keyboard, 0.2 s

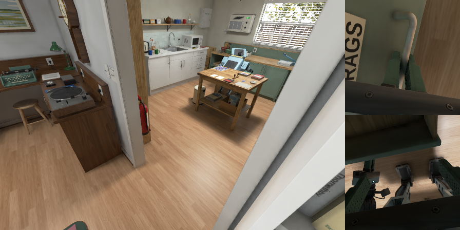R 1633 1216 3555, -29 94 -18, 65 6 -76, 110. L 1490 1420 3600, 71 68 18, -54 69 -49, 10. Base. Camera 1604, 2 57 82, 100 -3 0

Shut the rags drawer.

L> d22 w20 x10
